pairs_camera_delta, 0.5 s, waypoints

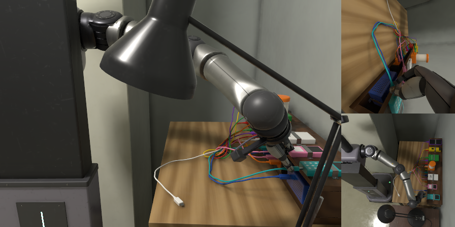R 262 116 624, 57 80 18, 9 -27 96, 0, tips 13 33 105, 15 49 106, 6 38 53, -8 36 47. Base. Camera 392, -1 -96 -28

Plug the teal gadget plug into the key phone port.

position x=+8 y=+2 z=-1 rotation rx=-6.8 ry=+0.0 rz=+0.2 thumb thumb_x=+5 thumb_y=+37 thumb_z=-23 index index_x=+6 index_y=-36 index_z=-24 middle middle_x=+0 middle_y=+0 middle_z=+0 ring ring_x=+0 ring_y=+0 ring_z=+0 | base forward=+0 left=+0 turn_left=+0.0
